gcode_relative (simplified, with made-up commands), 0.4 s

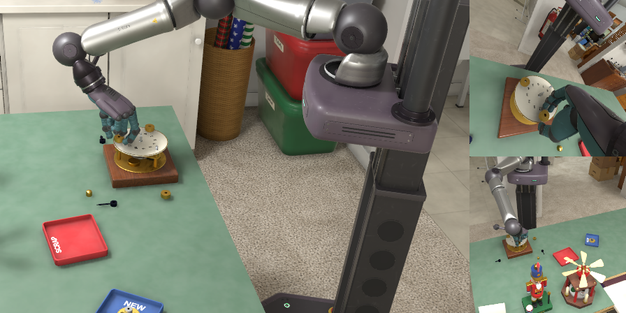R 576 15 98, 0 -1 -100, -99 17 0, 29, tips 15 25 124, 23 69 126, 6 69 125, -10 40 66, -21 39 59. Base. Camera 260 1416 977, 2 -84 -54, -99 -9 11

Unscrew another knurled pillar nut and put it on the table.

G91 G1 X-0.5 Y-1.3 Z-0.2 A0.1 B-0.1 C-46.9 S29.2
